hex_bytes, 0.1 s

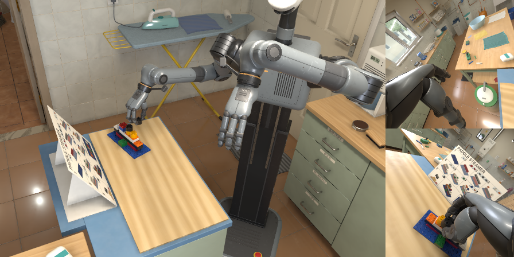R -195 1032 1362, 2 100 -2, -68 0 -74, 23, tips 16 25 123, 25 64 125, 6 64 124, -14 43 56. L 141 653 826, 0 100 0, 35 0 94, 96, tips 17 13 122, 29 -106 123, 6 -107 125, -18 -107 121. Camera 1191, 3 62 79, 100 -5 0

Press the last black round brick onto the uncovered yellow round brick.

81085E83E7F881E85BE998037F680C80080E80D800800800800800800800800800800800800000800800800800800800800800800800800800
